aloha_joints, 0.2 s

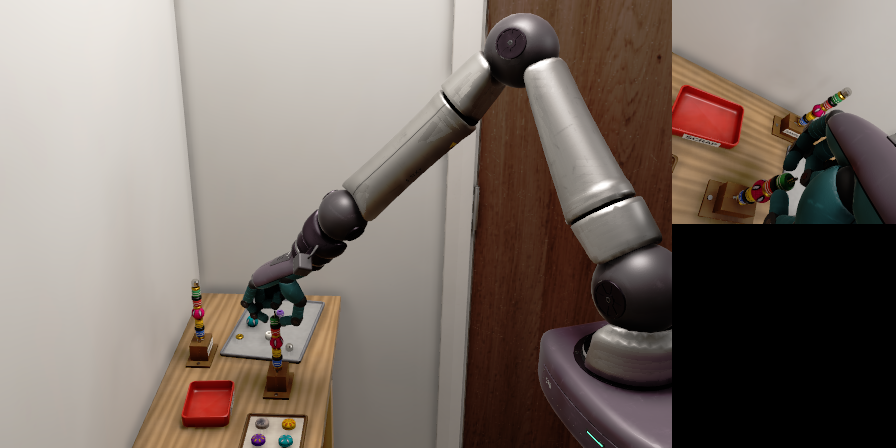R joints 74 44 35 103 95 -11 -121, 461 -376 122, 1 -2 -100, 83 -56 2, 10, tips 17 29 107, 18 63 108, 6 44 68, -10 41 61, -21 40 55. Torso joints 769. Base. Camera 654 788 829, -23 -88 -41, -97 26 -2
[1.290, 0.763, 0.613, 1.797, 1.666, -0.196, -2.108, 0.10, 0.017, 0.029, 0.107, 0.018, 0.063, 0.108, 0.006, 0.044, 0.068, -0.010, 0.041, 0.061, -0.021, 0.040, 0.055, 0.769, 0.000, 0.000, 0.000]

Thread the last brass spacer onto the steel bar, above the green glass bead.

[1.290, 0.763, 0.613, 1.797, 1.666, -0.196, -2.109, 0.11, 0.018, 0.029, 0.106, 0.017, 0.064, 0.108, 0.006, 0.044, 0.072, -0.010, 0.041, 0.063, -0.021, 0.039, 0.057, 0.769, 0.000, 0.000, 0.000]
